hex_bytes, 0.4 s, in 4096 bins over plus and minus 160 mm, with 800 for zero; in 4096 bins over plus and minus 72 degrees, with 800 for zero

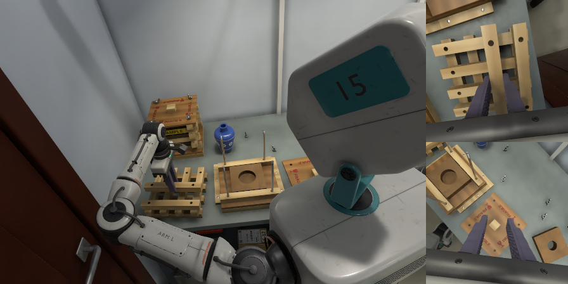R 291 576 690, -25 92 29, 74 0 67, 40. L -253 742 627, 0 100 0, -11 0 -99, 25. Base. Camera 846, -9 66 75, 99 14 0

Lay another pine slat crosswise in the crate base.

800800800800800800B039B06653DD802804963FFF800800800
